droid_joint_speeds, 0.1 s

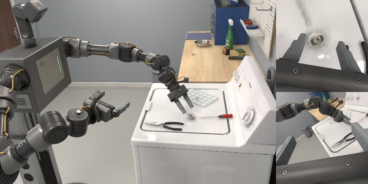R joints 37 56 -15 113 -46 26 -96, 528 -236 305, 32 94 -7, 92 -33 -21, 110. L joints 80 16 -87 51 -46 -9 -91, 791 135 60, 54 -30 -79, -49 -87 0, 61. Torso joints 799. Camera 855 -1113 775, -23 87 -43, 97 21 -9

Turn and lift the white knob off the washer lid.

[0.00, 0.00, 0.00, 0.00, 0.00, 0.00, 0.00, 0.00, -0.07, -0.24, -0.11, -0.63, 0.17, 0.32, -0.28, 0.47, 0.000]
